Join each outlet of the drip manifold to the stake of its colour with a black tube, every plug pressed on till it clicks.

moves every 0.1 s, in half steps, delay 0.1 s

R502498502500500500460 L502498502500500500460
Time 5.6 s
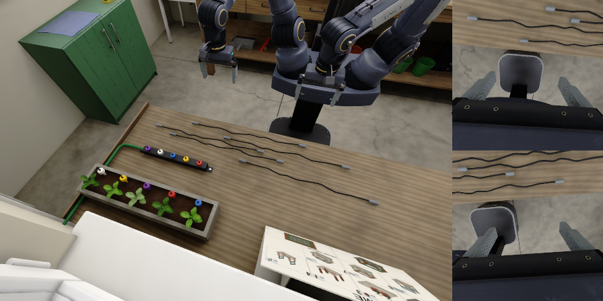C557 R483636422500600500405500533110e525546481 L567639390500600500405500533110e634547413

R504500497502498500460 L506500497500502500460
R507502493502494502460 L511504490502506498460
R509506482505488503500 L519508479503514493460
R512512472509482505460 L525512468504520489460
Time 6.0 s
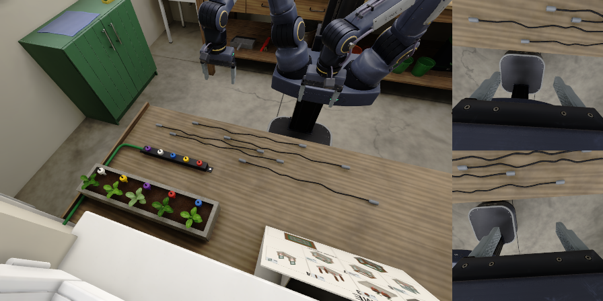C557 R484637420499600502404499528083e524546479 L568640387502600501407502537078e633548412

R516516463513474506460 L532516457506526487460
R519520454515470508460 L540520445506532485460
R521520452515468508470 L544520443506534485500
R521520452517466507500 L544520443507534483500
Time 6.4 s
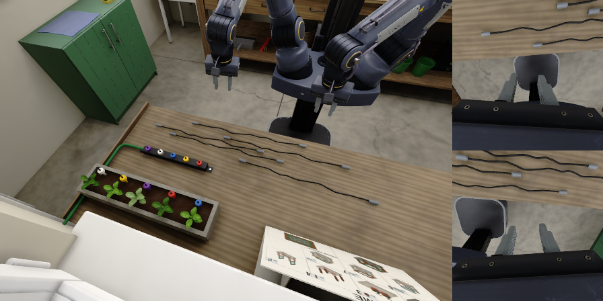C557 R487641411493599512401492508025e520548469 L576644377513599504418509557024e632552405

R519520453517466507500 L543518441507534483500
R518522449517466507500 L543520439507536483500
R519522451515466508500 L543520441507536483500
R519520451515466508500 L543520441505534483500
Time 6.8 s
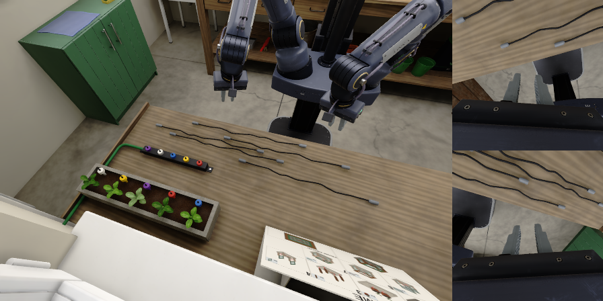C557 R490646402485597521402488485024e518551458 L584648366525597505434513574024e630556399

R519522451516466510500 L545520440505534483500
R519522451516468510500 L541520441507534483500
R517526453517468507500 L541524441507536483500
R515530455517466507500 L541526441507536483500
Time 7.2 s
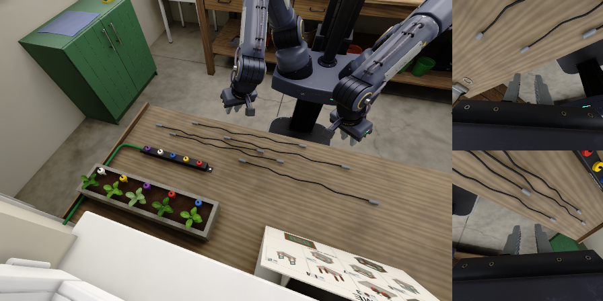C557 R494651390472592527411485458024e518557441 L593653352539592502459515590024e627563391

R515532455515466508500 L541528441505536483500
R515534455515466508500 L541530441505534483500
R516536457515468508500 L538532444508534485500
R516536457515466508500 L538532444508536485500
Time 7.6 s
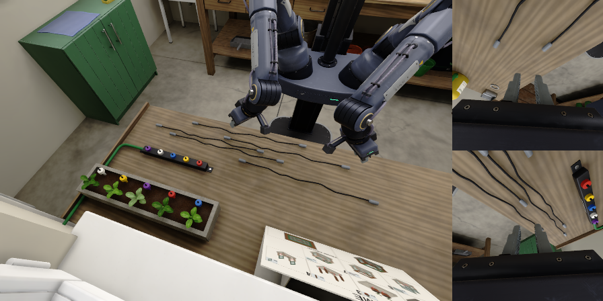C557 R497659381460587530425487436024e521564429 L602660339550587496485513598024e625569385

R514534457515466508500 L538532444505536483500
R514536457517466507500 L537532442505536483500
R514536457517468507500 L535532442507534483500
R515536455515466508500 L537532442507534483500
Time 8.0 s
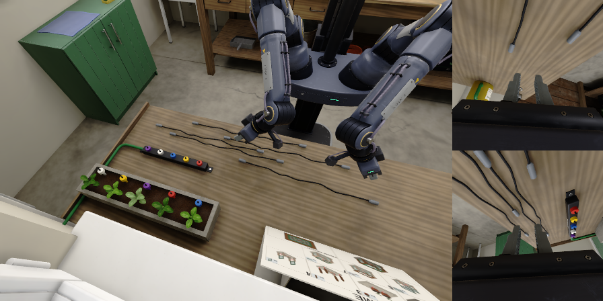C557 R500667371448580529443493418024e525572417 L610667327558580487512508599024e623576380

R512538458513470508500 L534536446506532485500
R511544464513472506500 L531542453504530487500
R508546474511478504500 L523544464502524490500
R505546483507486503500 L515542477503516493500
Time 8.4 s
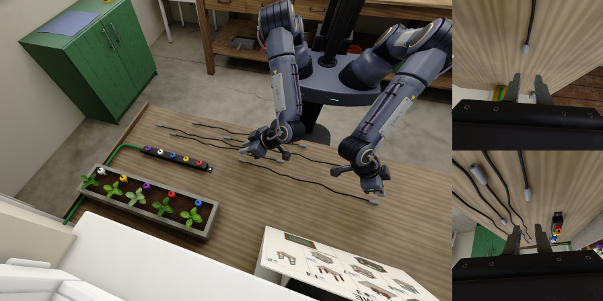C557 R503676363439575526461499408024e530581409 L616676316562575477533501594024e622583376

R505538491503492504500 L508538489501508496500
R502530498 L503530495
R502516502 L502518502
R500506502 L500506502
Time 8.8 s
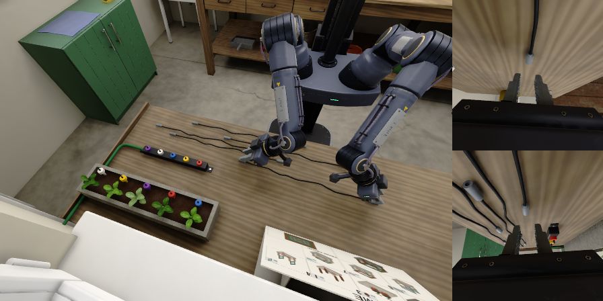C557 R503682362437574524464500407024e531586405 L617682315563574476536500593024e621588374

hold
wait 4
R501496504 L501496504
hold
hold
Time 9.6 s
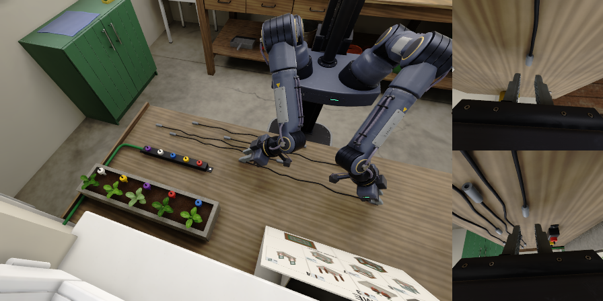C557 R503682362437574524464500407024e531586406 L617682315562574476536500593024e621588374

hold
R500512502500502498500 L500512502500502500500
R499526504 L500526502500504500500
R499540504500504500500 L500540502500504500500
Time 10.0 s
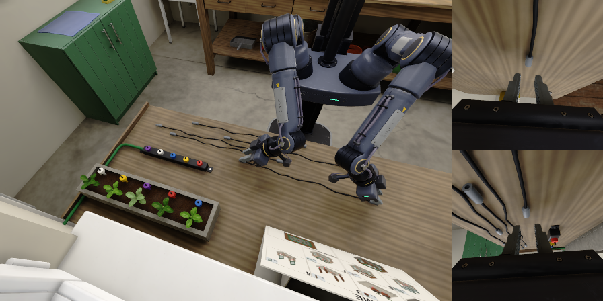C557 R503685362438575525463500407024e531587405 L617685315562574475537500593024e620589373

R498544502 L500542500500504500500
R498536502 L500536500
R500524502 L500524502
R502510502
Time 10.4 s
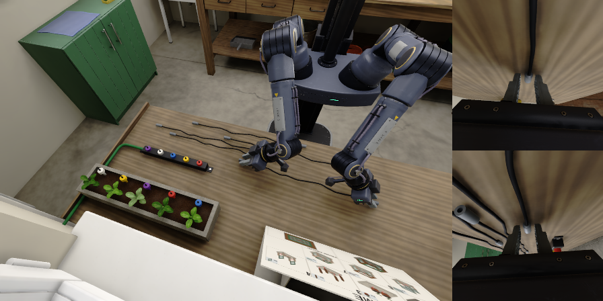C557 R502692362438574526462500408024e531592402 L617692315562574474539500592024e619593372

hold
R500502502500500498500
hold
hold
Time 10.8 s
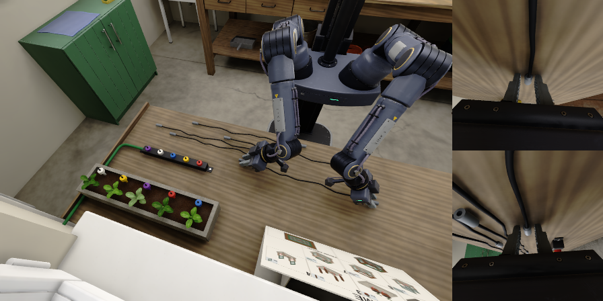C557 R502693362438574526462500408024e531593402 L617692315562574474539500592024e618594372

R500502502500500500476 L500504502500500500476
hold
hold
hold
hold
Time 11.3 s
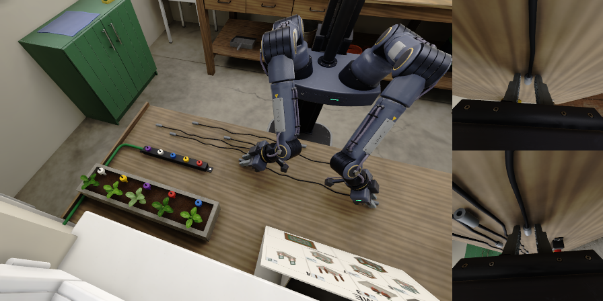C557 R503693362438574526462500408017e532593402 L617692315562574474539500592013e618594372

L502504502
hold
R500502502
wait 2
R502488502 L500490502
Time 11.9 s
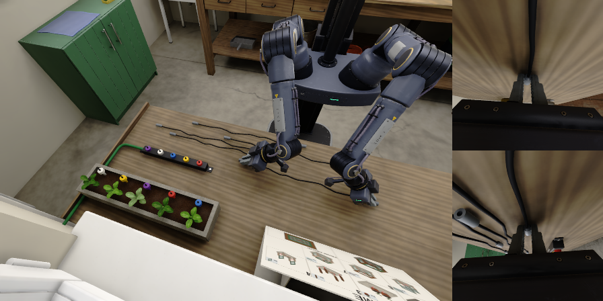C557 R503693362438574526462500408011e531593402 L617692315562574474539500592012e618594372

R506472499 L497472505
R510442498e497468517 L493442505
R512418498 L489418508
R512404498 L489404508
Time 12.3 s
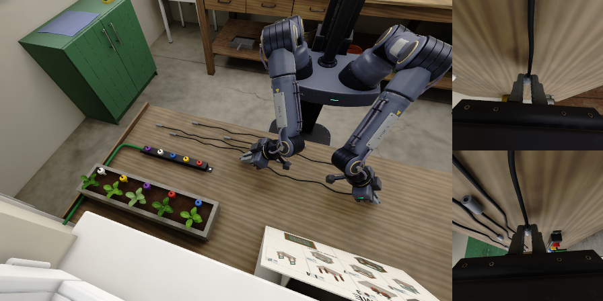C557 R504682362438574525462500408011e531586405 L615682315562574474539500592012e620587375

R512406496 L491404507
R510424498 L493424505
R506446499 L494448503
R504472499 L498474502500500500500
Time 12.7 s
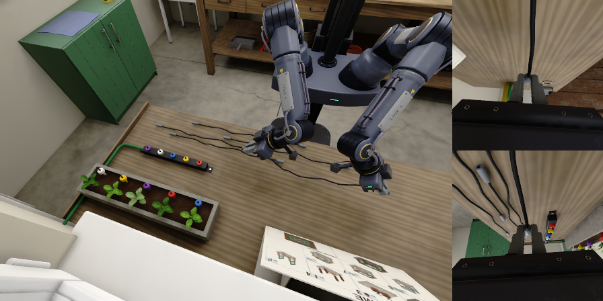C557 R506667361438574526462500408011e532578410 L613667316562574474539500592012e622579379

hold
L502498502
hold
hold
hold
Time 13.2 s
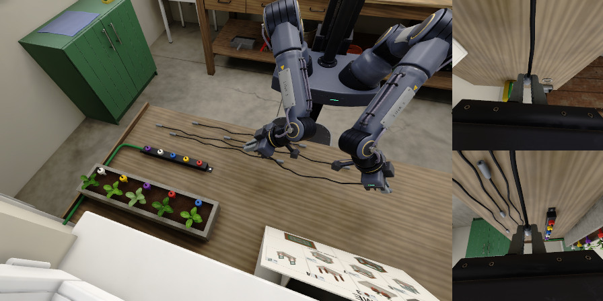C557 R506665361438574526462500408011e533578410 L613665316562574474539500592012e622578379

hold
R501500504
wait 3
B500498500
B502491500
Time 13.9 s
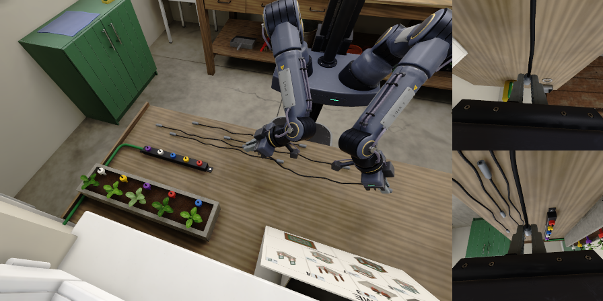C557 R506666361438574526462500408011e532577410 L613666316562574474539500592012e622578379

B504481500
B506470500
B508461500
B510453500
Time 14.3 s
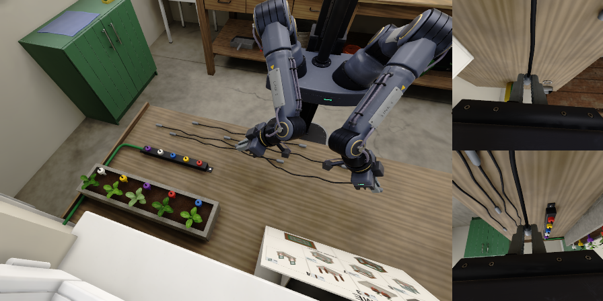C557 R495666363438574526462500408011e521578412 L602666318561574474539500592012e611578381

B511446500
B512439500
B513436500
R502498502 B514431500
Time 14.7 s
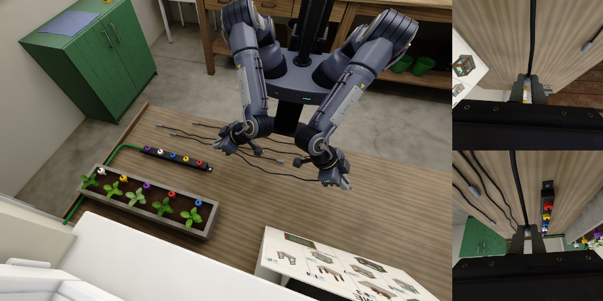C557 R470665366438574526462500408011e496577415 L577666321561574474539500592012e586578384

B514431500
B514432500
B513434500
B513437500
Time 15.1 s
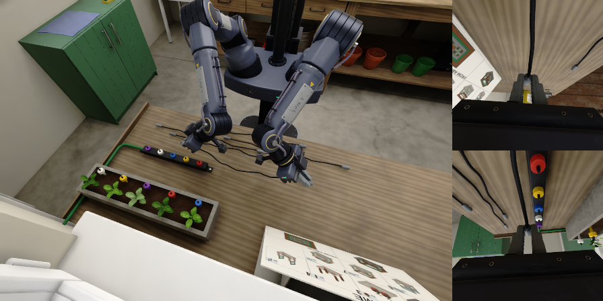C557 R444666369438574526462500408011e474578418 L551666325562574474539500592012e564578387

B512441500
B511447500
B509456500
B507464500
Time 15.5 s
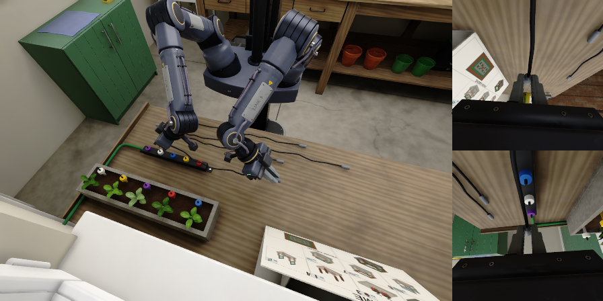C557 R417666373439575526462500408011e444577422 L525665328562574474539500592012e534578391

B505473500
B503484500
hold
hold
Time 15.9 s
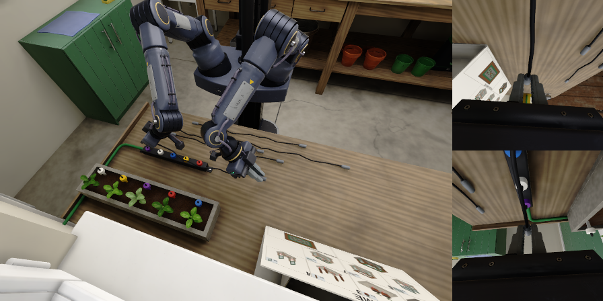C557 R410666374438574526462500408011e437577423 L517665329562574474539500592012e526578392

hold
hold
hold
hold
